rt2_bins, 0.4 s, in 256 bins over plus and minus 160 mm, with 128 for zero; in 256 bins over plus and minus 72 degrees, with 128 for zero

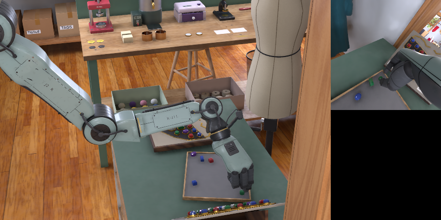R 703 -232 49, 13 -1 -99, 4 -100 1, 9, tips 20 36 148, 21 76 150, 8 53 89, -13 49 79. Camera 53 -1232 993, 32 81 -49, 92 -39 -3

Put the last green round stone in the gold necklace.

0 129 128 117 128 128 128 234 128 128 128 128 128 128 128 128 128 128 128 128
